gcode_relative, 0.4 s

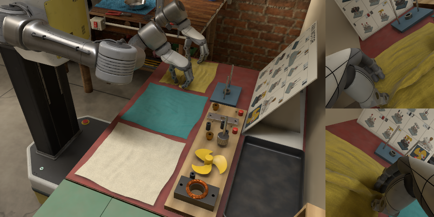R 546 102 17, 3 7 -100, 100 0 3, 22, tips 15 32 134, 25 70 135, 7 70 136, -11 71 131. L 541 297 17, 3 -7 -100, -100 0 -3, 32, tips 15 -27 135, 25 -74 135, 7 -77 136, -11 -75 131. Base. Camera 855 -846 677, -29 72 -63, 92 38 1

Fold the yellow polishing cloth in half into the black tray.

T1 G91 G1 X0.0 Y0.0 Z0.0 A0.0 B0.0 C0.0 S35.5
T1 M100 (thumb) -0.2 -1.0 0.3
T1 M100 (middle) 0.0 1.0 0.3
T2 G91 G1 X-5.0 Y-0.2 Z0.0 A0.0 B0.0 C0.0 S57.1
T2 M100 (thumb) -1.0 6.3 -0.9
T2 M100 (index) -0.3 -4.8 0.0
T2 M100 (middle) -0.3 -4.3 -1.0
T2 M100 (ring) 0.2 -4.4 -0.4
